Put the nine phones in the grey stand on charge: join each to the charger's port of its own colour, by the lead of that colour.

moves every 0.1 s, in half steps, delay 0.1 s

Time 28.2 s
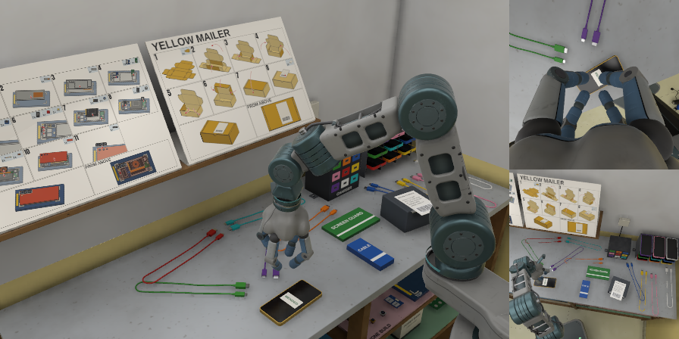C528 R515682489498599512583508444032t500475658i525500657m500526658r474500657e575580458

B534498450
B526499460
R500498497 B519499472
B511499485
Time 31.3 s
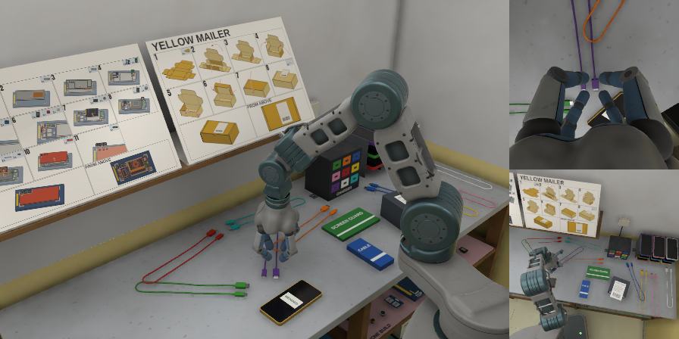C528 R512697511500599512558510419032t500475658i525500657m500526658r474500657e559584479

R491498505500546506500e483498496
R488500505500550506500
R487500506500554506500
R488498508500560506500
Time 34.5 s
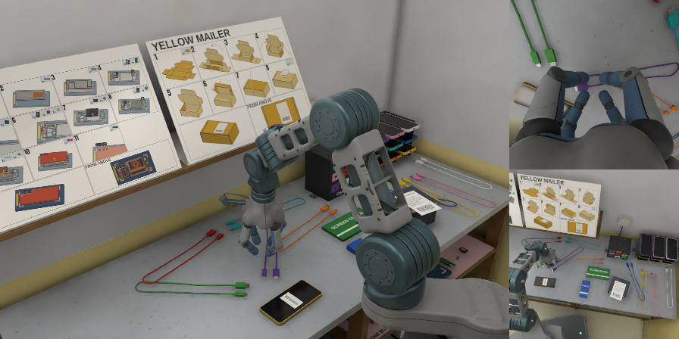C528 R504695513499599512588495546032t500475658i525500657m500526658r474500657e540586460

R512500495499568508500e504502486
R512500495499566508500e504502486
R512498495498562507500e504502486
R512498495500556506500e504502486
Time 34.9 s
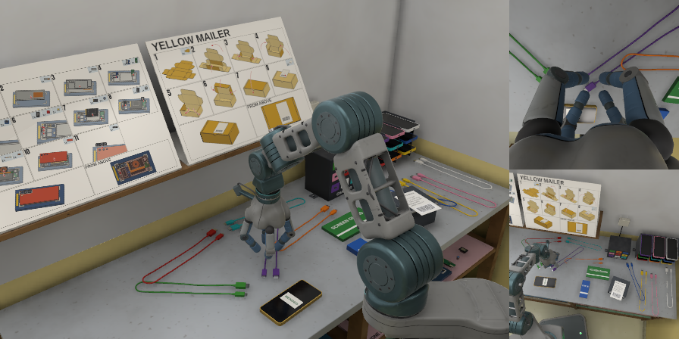C528 R506695512499599512600501504032t500475658i525500657m500526658r474500657e541587457

R513498497500550506500e506500489
R512500495500546506500e506500489
R510500496500542506500e505500490
R509500498501538504500e502502490
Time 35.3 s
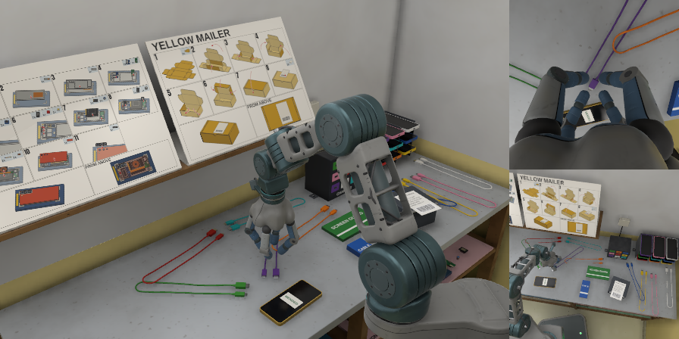C528 R509695511499599512594505465032t500475658i525500657m500526658r474500657e542587455

R509498498500532503500
R509500498500526503500
R506500498500522503500
R504500499500516503500
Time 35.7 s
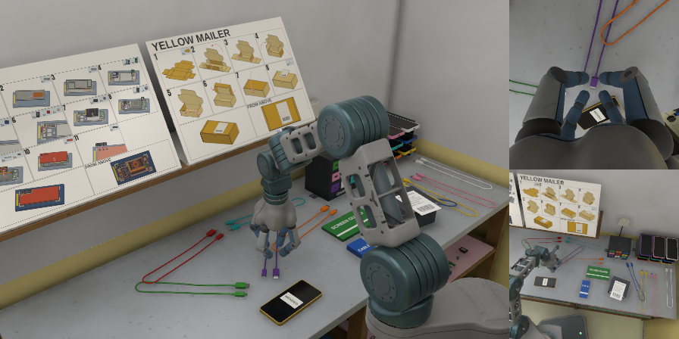C528 R511695511499599512582508444032t500475658i525500657m500526658r474500657e543587453

R501498499500510500500
R500500500500506500500
R500500500
hold
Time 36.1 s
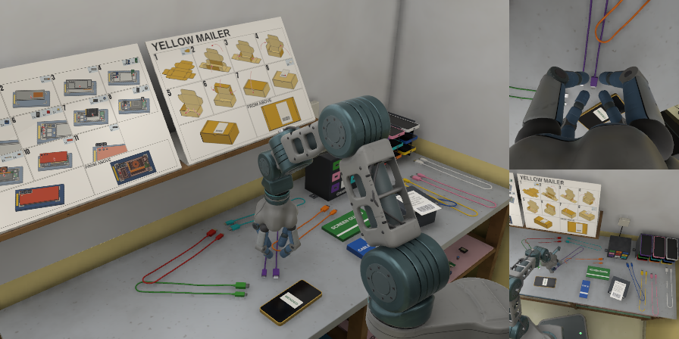C528 R511694510499599512577509436032t500475658i525500657m500526658r474500657e543587453

hold
hold
hold
R498524504
R499546508
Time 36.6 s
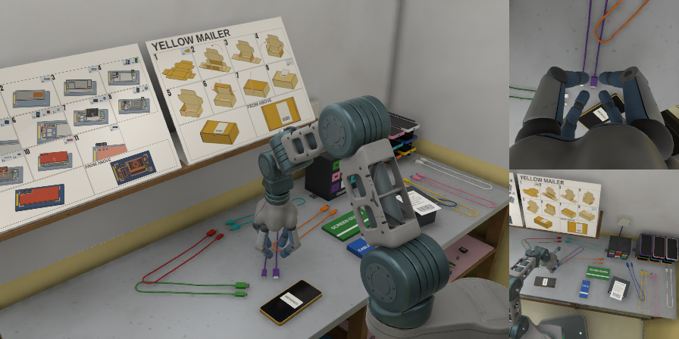C528 R511694510499599512576509436032t500475658i525500657m500526658r474500657e543587453

R499552508
R500540503
R500526500
R500516500
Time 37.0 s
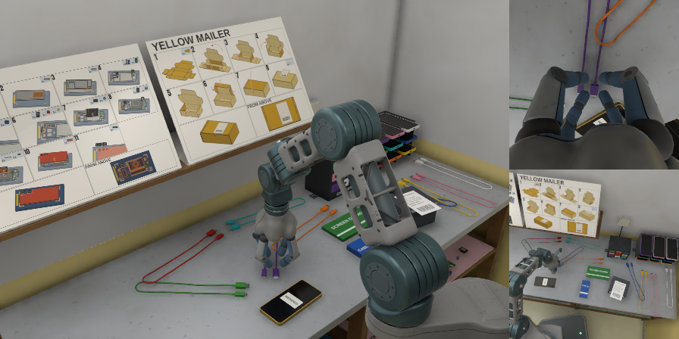C528 R511704512499599512577508436032t500475658i525500657m500526658r474500657e540591458

R500510500
hold
hold
hold
